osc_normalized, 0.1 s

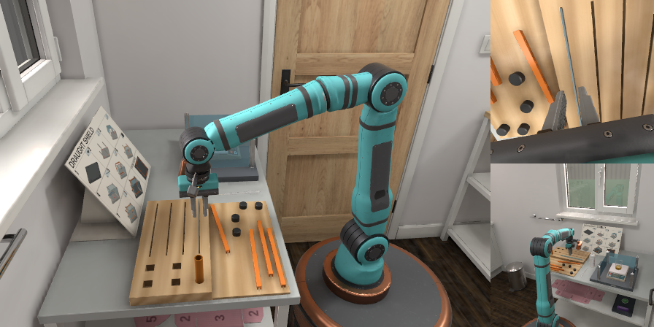R 559 348 881, 0 -1 -100, 87 49 0, 20. Base. Camera 154 1159 1572, 27 -82 -50, -95 -33 2

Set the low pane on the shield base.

[-0.005, 0.017, -0.013, 0.009, 0.004, -0.014, 0.63, 0.000, 0.000, 0.000]
